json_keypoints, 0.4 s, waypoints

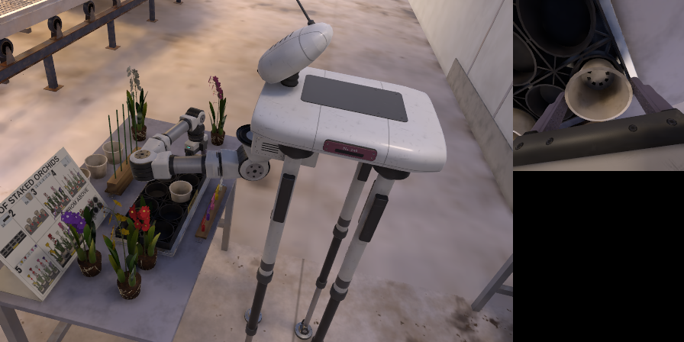R 512 -269 68, -7 3 -100, -26 -97 -1, 96. Base. Camera 122 1057 1107, 7 -79 -61, -97 -19 13
{"arm": {"points": [521.2, -271.7, 187.1, 527.4, -212.5, 67.8, 496.9, -324.8, 67.2]}, "base": [0.0, 0.0, 0.000]}

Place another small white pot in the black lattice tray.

{"arm": {"points": [529.1, -239.4, 329.6, 561.5, -190.1, 210.0, 518.2, -298.1, 210.3]}, "base": [-0.2, 0.1, 0.000]}
